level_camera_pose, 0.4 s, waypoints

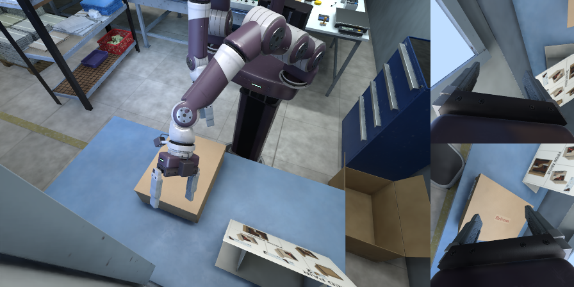R -13 629 587, 16 89 -44, 30 -47 -83, 94. L -92 537 214, -16 73 -67, 77 52 38, 94. Base. Camera 1727, 3 80 59, 100 -4 0
R497657397516589456530453417094 L477634303484573433577552538094 B500500500

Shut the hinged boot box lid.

done
